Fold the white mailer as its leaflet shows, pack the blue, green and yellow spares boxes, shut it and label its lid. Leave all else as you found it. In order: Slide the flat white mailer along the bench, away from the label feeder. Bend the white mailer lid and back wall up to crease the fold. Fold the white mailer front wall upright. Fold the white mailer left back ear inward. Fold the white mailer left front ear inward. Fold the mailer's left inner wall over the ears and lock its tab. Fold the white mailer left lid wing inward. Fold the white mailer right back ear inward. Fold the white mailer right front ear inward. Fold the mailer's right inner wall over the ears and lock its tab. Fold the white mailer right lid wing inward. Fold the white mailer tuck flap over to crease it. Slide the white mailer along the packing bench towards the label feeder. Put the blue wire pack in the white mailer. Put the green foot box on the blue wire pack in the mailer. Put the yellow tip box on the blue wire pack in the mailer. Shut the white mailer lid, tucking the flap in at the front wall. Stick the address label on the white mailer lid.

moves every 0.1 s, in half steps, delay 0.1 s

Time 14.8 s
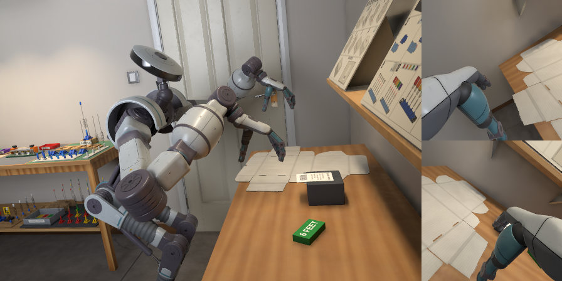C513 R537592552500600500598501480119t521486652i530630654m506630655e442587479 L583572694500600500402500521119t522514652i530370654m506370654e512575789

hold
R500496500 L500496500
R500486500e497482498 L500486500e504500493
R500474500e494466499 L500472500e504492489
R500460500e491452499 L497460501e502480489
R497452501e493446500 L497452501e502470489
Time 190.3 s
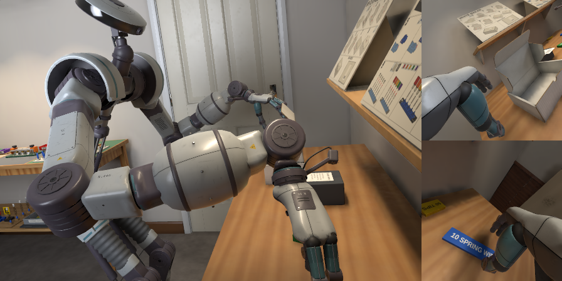C513 R539606386499600499501499400071t522513653i530603654m506604654e423560412 L569579649533591473429542556099t521502653i530383655m506382655e439593709

R506586497t499500500i500499500m500499500
R501562498
R500542500t500498500
R500522500
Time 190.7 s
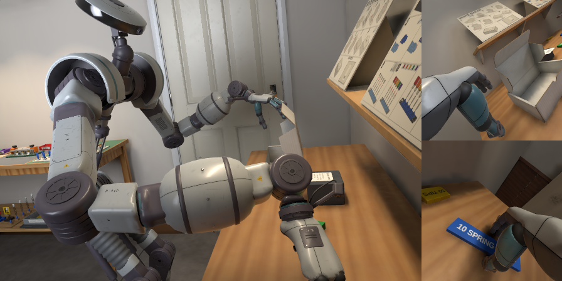C513 R540619385500600499501499400069t521513653i530602654m506604654e423564414 L569579649533591473429542556099t521502653i530383655m506382655e439593709

hold
hold
Rt500499501
hold
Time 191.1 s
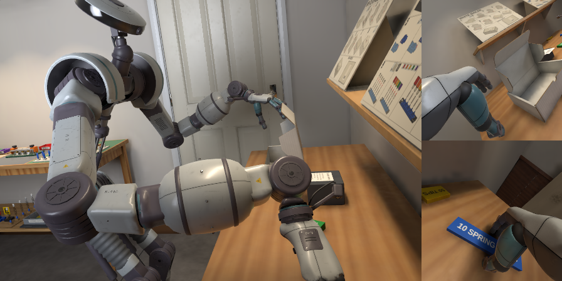C513 R540619385500600500501500400069t521514653i530602654m506603654e423565414 L569579649533591473429542556099t521502653i530383655m506382655e439593709

R500508500t500504500i500496500m500497500
R500500500t501505500i500495500m500495500
R500496500i500495500
Rt500505500i500495500m500495500
R500496500t500504500i500495500m500495500
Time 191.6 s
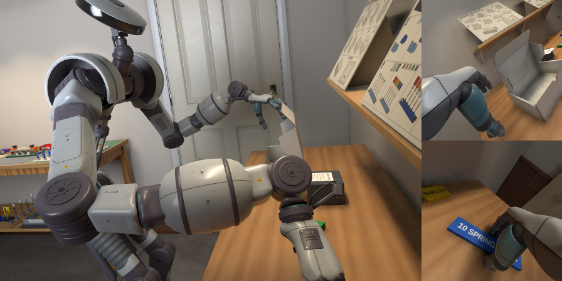C513 R540619385500600499501499400060t521518653i530597654m506599654e423564414 L569579649533591473429542556099t521502653i530383655m506382655e439593709

Rt500504500i500495500m500495500
Ri500495500m500495500
Rt500504500i500496500m500496500
Ri500496500m500496500
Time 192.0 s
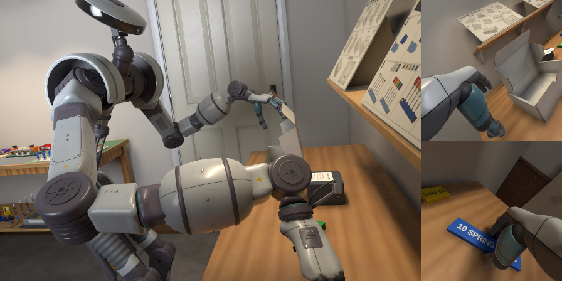C513 R539619386500600498501498400049t522522653i530591654m506593654e423564414 L569579649533591473429542556099t521502653i530383655m506382655e439593709

Rt500504500i500496500m500496500
Rt500504500i500496500m500496500
Rt500504500i500496500m500496500
Rt500499500i500501500m500496500
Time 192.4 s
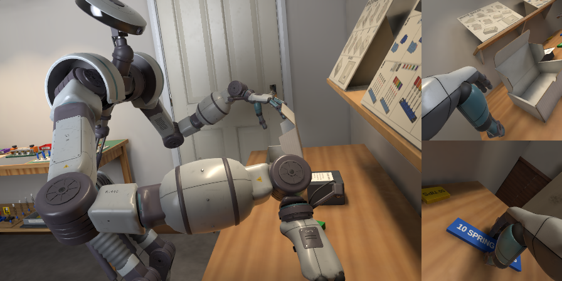C513 R540619385500600498501498400041t522525653i530587655m506588654e423564414 L569579649533591473429542556099t521502653i530383655m506382655e439593709

Rt500502500i500499500m500501500
Rt500507499i500496499m500500499
Rt501512498i500493499m500499499
Rm500497499
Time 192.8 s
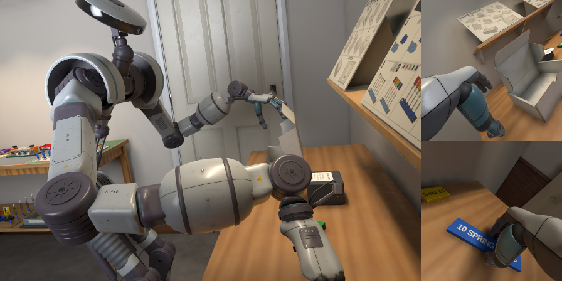C513 R540619385500600498501498400040t521527653i530587655m506588654e423564414 L569579649533591473429542556099t521502653i530383655m506382655e439593709

Ri500492498m500496499
hold
hold
R500484500t501510499i500493499
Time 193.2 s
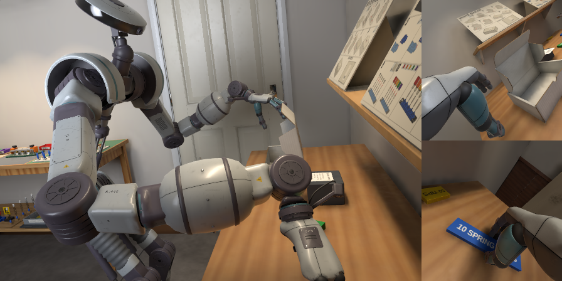C513 R540619385500600498501498400039t522527653i530586654m506587654e423564414 L569579649533591473429542556099t521502653i530383655m506382655e439593709

R500460500
R497436501
R491426504e493468484
R479416509
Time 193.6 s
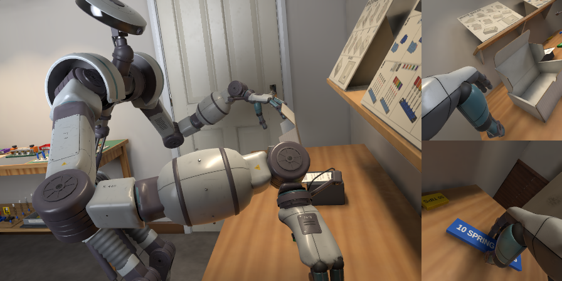C513 R539608386500600498501498400039t521527653i530586655m506587654e423561412 L569579649533591473429542556099t521502653i530383655m506382655e439593709

R469404514500498500500
R466414538500494500500
R474436566500490500500
R485466593502486501500e490492494
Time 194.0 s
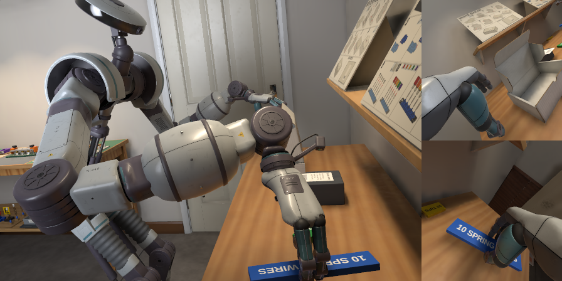C513 R533592393501600497505497400039t522527653i530586655m506587654e417554409 L569579649533591473429542556099t521502653i530383655m506382655e439593709

R496486606501482503500e502504501
R502498617501480503500e510514506
R503502619502480501500e516520512
R503500619502480501500e521522512
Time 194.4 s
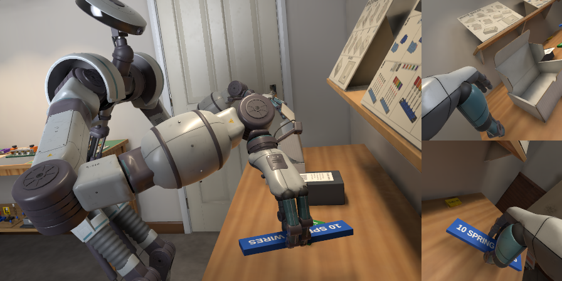C513 R532590415501600497518497402039t522527653i530586655m506587654e418556410 L569579649533591473429542556099t521502653i530383655m506382655e439593709

R501500618502480501500e526524515
R502502621502480501500e531528518
R503500619502480501500e535530520
R503500619502480501500e540532523
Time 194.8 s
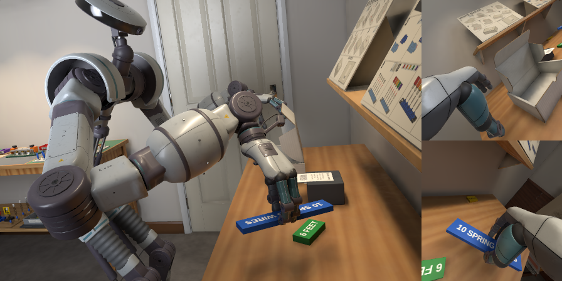C513 R532589439501600497531497405039t522527653i530586655m506587654e424561413 L569579649533591473429542556099t521502653i530383655m506382655e439593709

R501500618502480501500e542532527
R501500618502480501500e548514521
R501500618502478501500e555484509
R498500619502480501500e562462501
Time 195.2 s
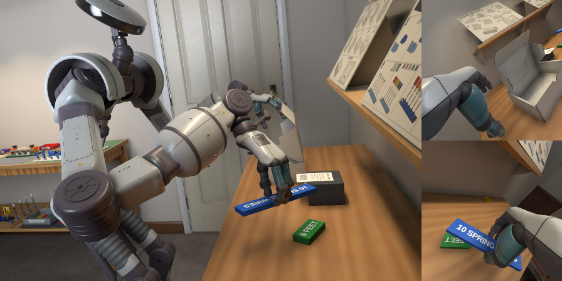C513 R532590463501600498545497411039t522527653i530586655m506587654e434564417 L569579649533591474428542556099t521502653i530383655m506382655e439593709

R498498619502480501500e570454503
R500498620502480501500e576454509
R500500620502480501500e581456517
R500498620502480501500e587458525
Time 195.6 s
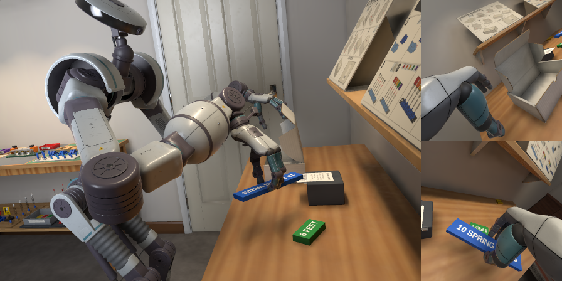C513 R532589487502600497557497418039t522527653i530586655m506587654e449555419 L569579649533591474429542556099t521502653i530383655m506382655e439593709

R497498621502480501500e589458531
R497498621503480502500e591460539
R497496621502480501500e595460548
R494498622502480501500e593466554
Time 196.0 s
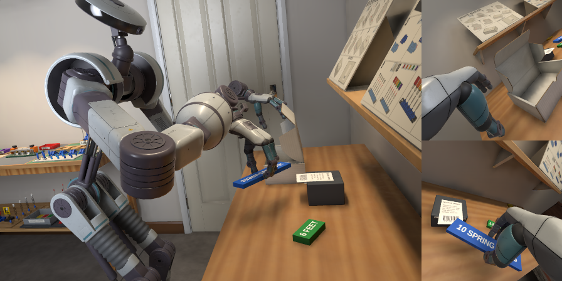C513 R531589511502600498567497426039t522527653i530586655m506587654e468547427 L569579649533591474428542556099t521502653i530383655m506382655e439593709

R494498622502478501500e591470562
R496498606502482501500e578476561
R498498584502486501500e560482551
R497496565502490501500e548478541
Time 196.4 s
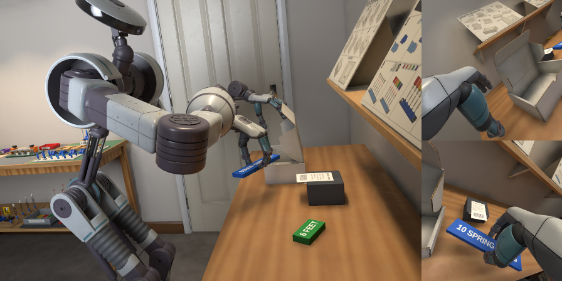C513 R530589533502600498576497435039t522527653i530586655m506587654e484542439 L569579649533591474429542556099t521502653i530383655m506382655e439593709

R495498560502490501500e545470538
R498498575502486501500e558446552
R502498600502482501500e575420574
R513498616500478500500e581410591
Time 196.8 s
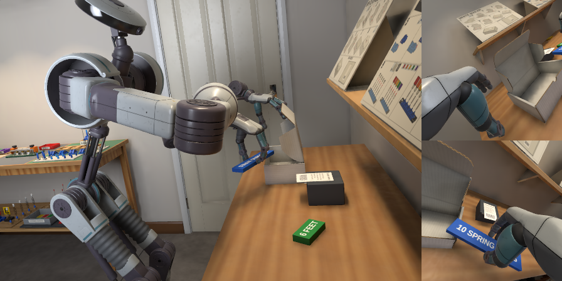C513 R529589548502600499582498443039t522527653i530586655m506587654e496532451 L569579649533591474429542556099t521502653i530383655m506382655e439593709

R524502618500478500500e570438594
R538504610502478501500e552474586
R551506604502476501500e541496577
R564504597503476499500e533498570
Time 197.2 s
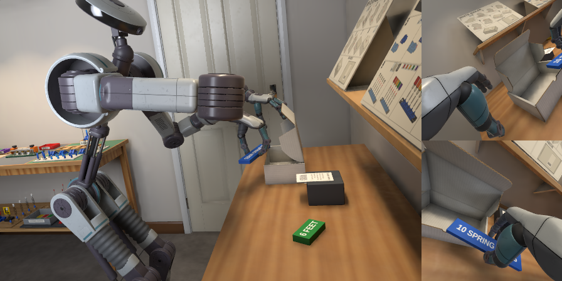C513 R536589571501600498590498456039t522527653i530586655m506587654e508523469 L569579649533591474429542556099t521502653i530383655m506382655e439593709

R570506594503476499500e528498567
R576506588501476498500e524496562
R576510584501476498500e520500558
R575528562503480499500e513512545
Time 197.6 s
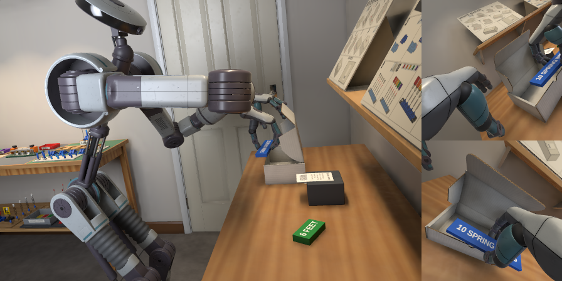C513 R551591589501600498596499472039t522527653i530586655m506587654e514522483 L569579649533591474428542556099t521502653i530383655m506382655e439593709

R570554531504488498500e505528524
R558584504e498546508
R543602490502498497500e492556502
R527600486e489556498
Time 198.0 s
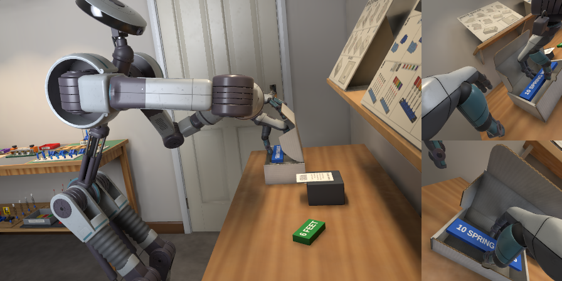C513 R562606593501600499597499477039t522527653i530586655m506587654e515529488 L569579649533591473429542556099t521502653i530383655m506382655e439593709

R518582485e489548496
R510554490e493532496
R504524493
hold
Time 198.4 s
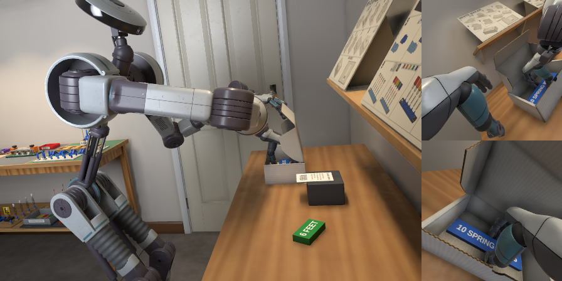C513 R565618591502600499597498478039t522527653i530586655m506587654e513536488 L569580649533591473429542556099t521502653i530383655m506382655e439593709

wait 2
Rt501508499i499495499m500498500
R500498500t500502500i500499500m500499500
Rt500499500i500501500m500501500
R500496500
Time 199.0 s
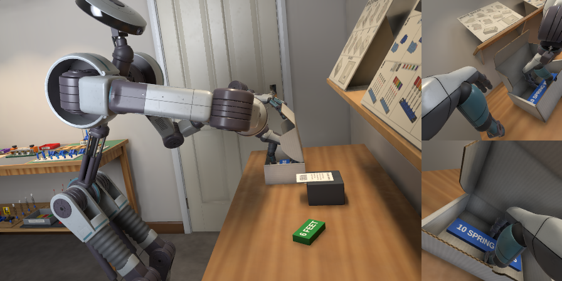C513 R565618591502600500597498477040t521526654i530586655m506587654e513536487 L569579649533591473429542556099t521502653i530383655m506382655e439593709

R500494500t500499500i500501500m500501500
R499486502i500501500m500501500
R492460502t500497500i500503500m500504500
R486432504498504499500t500494500i500508500m500508500e506462497
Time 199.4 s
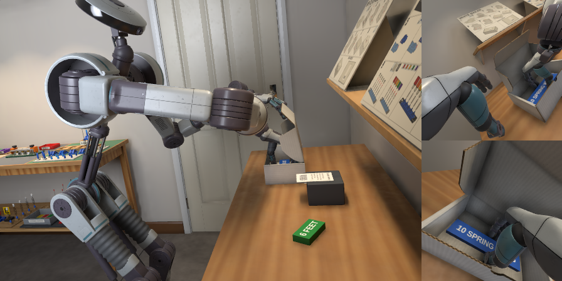C513 R565616591502600500597498477043t521525654i530588655m506589654e513534487 L569579649533591473429542556099t521502653i530383655m506382655e439593709

R481412505497514494500t500492500i500511500m500510500e511454513
R480410507494526487500t500490500i500512500m500511501e515456530
R482416508493534484500t500490500i500511500m500511501e516466544
R487426506493534484500t500492500i500508500m500508500e516472548
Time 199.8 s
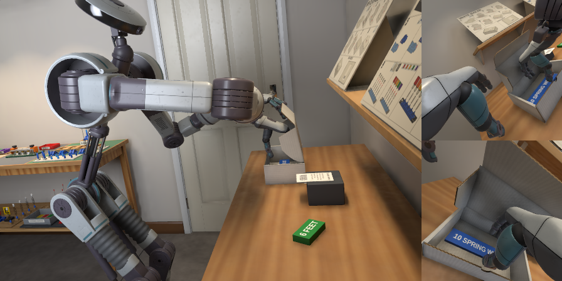C513 R561598592508600497594491466065t521515654i530601655m506601655e516526491 L569579649533591473429542556099t521502653i530383655m506382655e439593709

R481438505492528486500e513474545
R467454502494522490500e512462539
R438470503497514494500e511430529
R414480497e508402523
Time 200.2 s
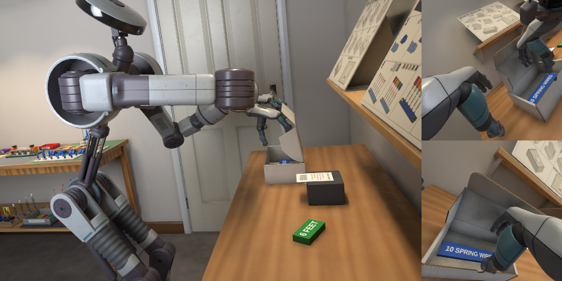C513 R557587592516598492585482450077t521509654i530607655m506607655e518518498 L569580649533591473429542556099t521502653i530383655m506382655e439593709

R410492471499502502500e500406500
R426498441500504504500e492414474
R448504410500506507500e483442437
R464506394502506508500e475470404
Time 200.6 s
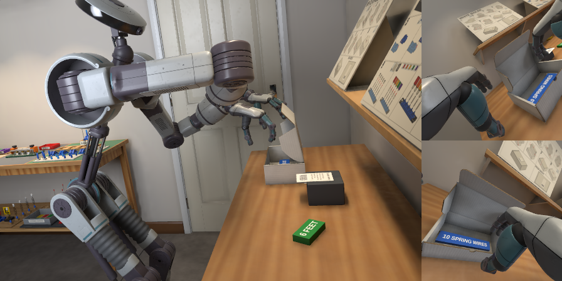C513 R540585585517598491583481448077t521509654i530607655m506607654e517501494 L569579649533591473429542556099t521502653i530383655m506382655e439593709

R473510383502506508500e467492386
R478508383503506506500e459514379
R481508385503506506500e452518380
R488508385501506505500e445508383
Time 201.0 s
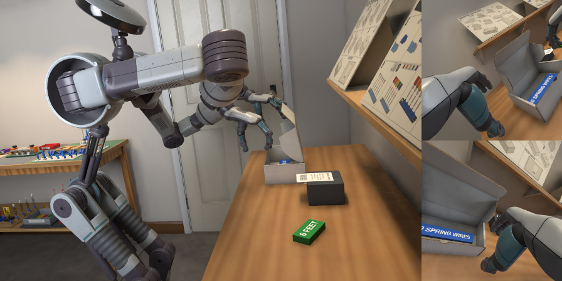C513 R535586562512599493582486445077t521509654i530607655m506607654e509502470 L569579649533591473429542556099t521502653i530383655m506382655e439593709

R501506383502506504500e437492385
R508506382502506504500e431488391
R513506382502506504500e425490394
R518500385501504503500e421488401
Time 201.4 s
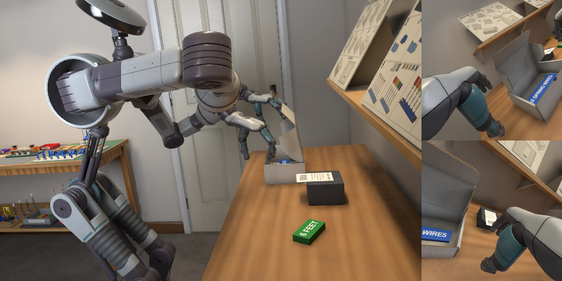C513 R535588539509599495580490441077t521509654i530607655m506607654e495500447 L569580649533591473429542556099t521502653i530383655m506382655e439593709

R518504385501504503500e419490409
R517506383501504503500e414494413
R517502383502504504500e410496420
R517502383502504504500e409498426
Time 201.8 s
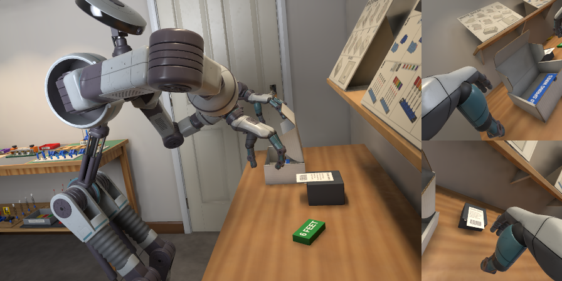C513 R538589515506600496579492439077t521509654i530607655m506607654e478499429 L569579649533591473429542556099t521502653i530383655m506382655e439593709

R516500384501504503500e410496432
R516502384501504503500e412500440
R516502384501504503500e412504444
R519500384502504501500e416506454
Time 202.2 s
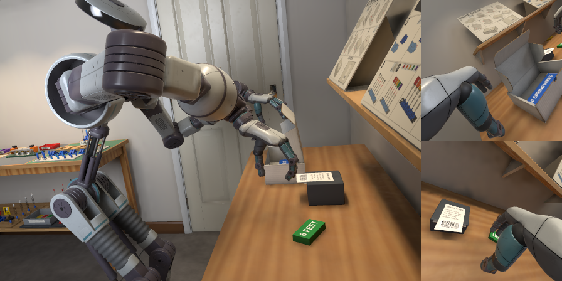C513 R541589492503600497577496437077t521509654i530607655m506607654e460499416 L569580649533591473429542556099t521502653i530383655m506382655e439593709

R518510385503504502500e422506459
R521522392503504502500e440512472
R531548414502504501500e471524486
R538570439e501530498
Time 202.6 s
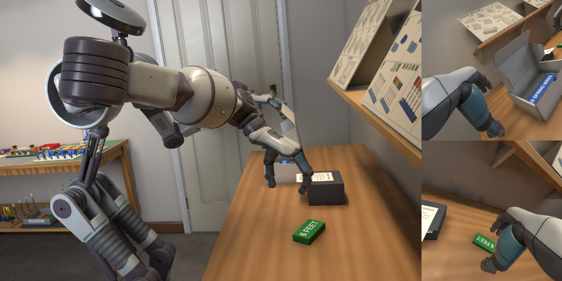C513 R545592470501600499576499435077t521509654i530607655m506607654e447501409 L569579649533591473429542556099t521502653i530383655m506382655e439593709

R538586466e524532507
R531574486
R519544499498500499500
hold
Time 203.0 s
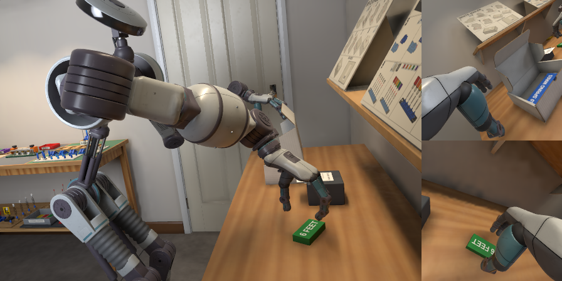C513 R552607463501600499575499434077t521509654i530607655m506607654e452507411 L569580649533591473428542556099t521502653i530383655m506382655e439593709

R499502502
hold
hold
R500524500t500503500i500497500m500496500
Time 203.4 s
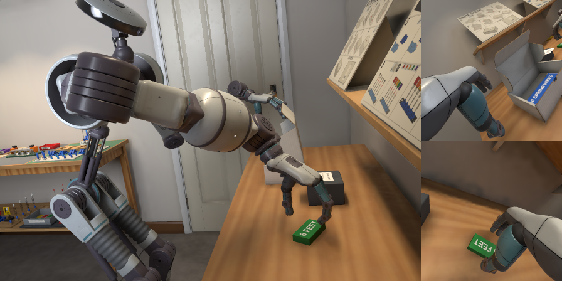C513 R552608463501600499575498434077t521509654i530607655m506607654e452507411 L569579649533591473429542556099t521502653i530383655m506382655e439593709

R500544500t500504500i500496500m500495500
R500556500i500496500m500495500e516524509
R500546500t500503500i500496500m500495500e514516508
R500528500t500503500i500495500m500495500
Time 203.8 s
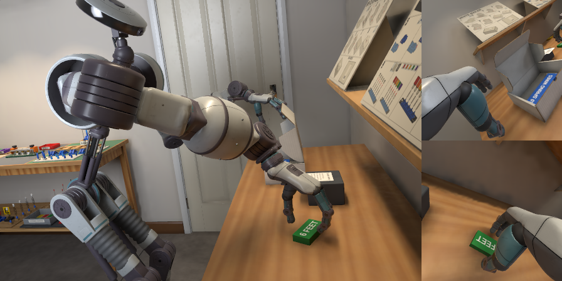C513 R553616463501600499575498434070t521512654i530603655m506602655e455510413 L569579649533591473429542556099t521502653i530383655m506382655e439593709

R497514501m500495500
Rt500503500i500495500m500495500
Rt500503500i500495500m500495500
Rt500503500i500494500m500495500
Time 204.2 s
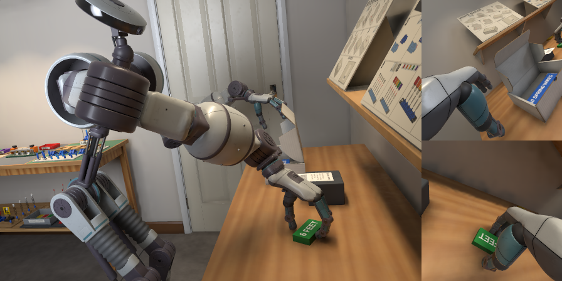C513 R553618463501600499575498434060t521515654i530597655m506596655e455511413 L569579649533591473429542556099t521502653i530383655m506382655e439593709

Rt500504500i500494500m500495500
Rt500505500i500494500m500495500
Ri500494500m500495500
Rt500505500i500494500m500495500
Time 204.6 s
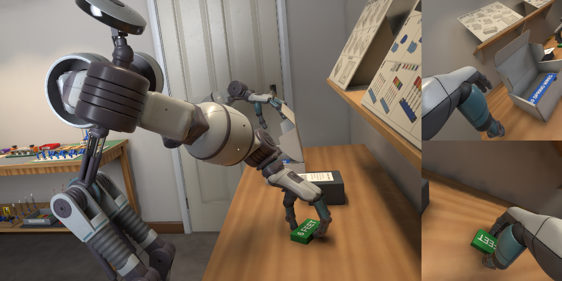C513 R553618463501600499575498434050t521519654i530591655m506590655e455511413 L569579649533591473429542556099t521502653i530383655m506382655e439593709

Rt500505500i500494500m500495500
Rt500502500i500498500m500499500
Rt500506499i500496499m500499499
Rt501510498i500494498m500498499
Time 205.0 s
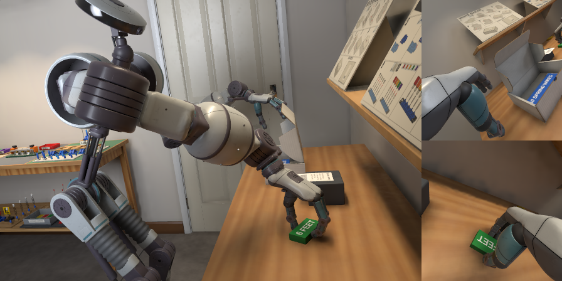C513 R552618464501600499575498434045t521521654i530586655m506587655e455511413 L569579649533591473429542556099t521502653i530383655m506382655e439593709

R500488500t501513498i500492498m500497499
R499464502
R496442502t501513498i500491498m500495499
R492430502e478466490
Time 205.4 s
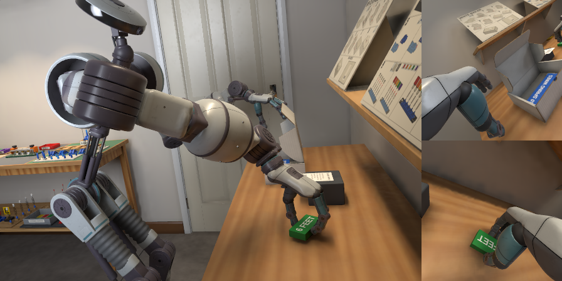C513 R552612464501600499575498434043t521523653i530586655m506586654e453509412 L569579649533591473429542556099t521502653i530383655m506382655e439593709

R481422505e474462489
R471410511e466462487
R462412529500498500500e469466489
R463428552500494500500e489470498
